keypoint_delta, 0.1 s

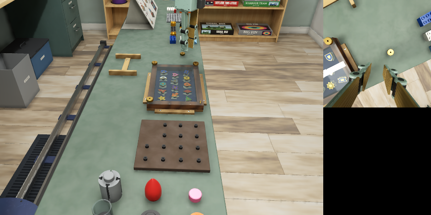R 118 502 1159, 0 100 -1, 60 1 80, 37. Base. Camera 589, 0 60 80, 100 0 0

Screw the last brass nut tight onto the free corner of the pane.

R495500514516501495487499511 B500500500
